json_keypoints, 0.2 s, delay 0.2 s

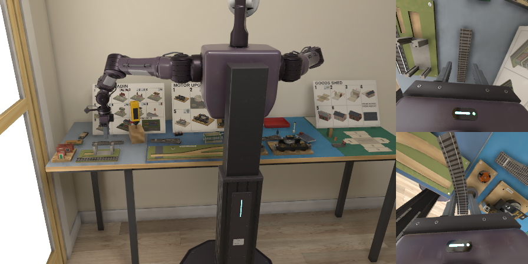R 282 -152 117, 0 -1 -100, 61 -79 0, 29. L 429 614 59, -1 0 -100, 100 3 -1, 49. Base. Camera -1257 297 792, 91 -10 -40, -10 -99 1
{"right": {"points": [282.0, -151.0, 236.6, 266.5, -132.0, 116.6, 296.6, -171.2, 116.7]}, "left": {"points": [429.9, 614.1, 178.8, 463.6, 615.1, 58.5, 394.5, 612.7, 59.0]}, "base": [0.0, 0.0, 0.000]}

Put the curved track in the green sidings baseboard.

{"right": {"points": [296.9, -60.0, 236.7, 286.5, -57.0, 116.8, 306.5, -63.7, 116.7]}, "left": {"points": [429.9, 614.3, 178.9, 463.7, 615.4, 58.7, 394.6, 613.0, 59.1]}, "base": [0.0, -0.3, 0.000]}
